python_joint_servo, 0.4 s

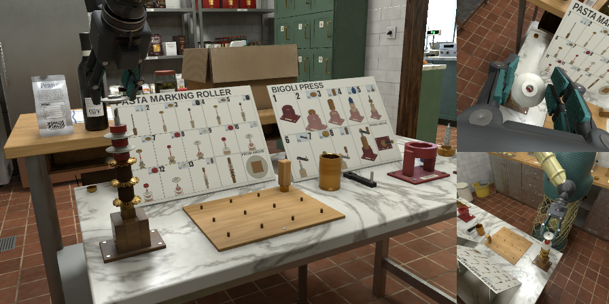R joints 126 -17 66 92 75 52 96, 654 454 314, 64 30 -71, 43 -90 1, 52. Torso joints 642. Camera -57 331 373, 96 -11 -27, -13 -99 -4
arm.servo_j([2.203, -0.291, 1.146, 1.601, 1.312, 0.903, 1.680])
arm.gripper.move(0.052)
torso.move(0.642)

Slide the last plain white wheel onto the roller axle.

arm.servo_j([2.188, -0.299, 1.132, 1.605, 1.287, 0.898, 1.703])
arm.gripper.move(0.042)
